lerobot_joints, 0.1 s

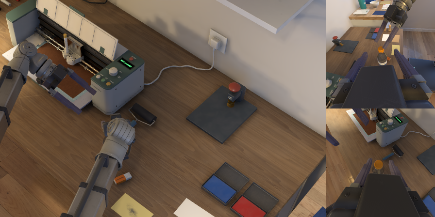R joints -24 79 79 27 -52 -39, 664 192 249, 43 58 -70, 80 -60 -1, 51. L joints 31 98 125 60 -104 -98, 638 290 300, 23 -85 -48, -97 -26 0, 80. Torso joints 676. Camera -88 -584 1643, 50 39 -77, 65 -76 5
{"right_j1.pos": -23.6, "right_j2.pos": 79.4, "right_j3.pos": 79.4, "right_j4.pos": 27.1, "right_j5.pos": -51.5, "right_j6.pos": -38.7, "right_grip.pos": 63, "left_j1.pos": 31.0, "left_j2.pos": 97.6, "left_j3.pos": 124.7, "left_j4.pos": 60.2, "left_j5.pos": -103.8, "left_j6.pos": -98.0, "left_grip.pos": 100, "t1.pos": 676.2}

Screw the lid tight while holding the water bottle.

{"right_j1.pos": -17.9, "right_j2.pos": 82.8, "right_j3.pos": 82.8, "right_j4.pos": 47.6, "right_j5.pos": -56.7, "right_j6.pos": -62.7, "right_grip.pos": 63, "left_j1.pos": 31.0, "left_j2.pos": 97.6, "left_j3.pos": 124.7, "left_j4.pos": 60.2, "left_j5.pos": -103.8, "left_j6.pos": -98.0, "left_grip.pos": 100, "t1.pos": 676.2}
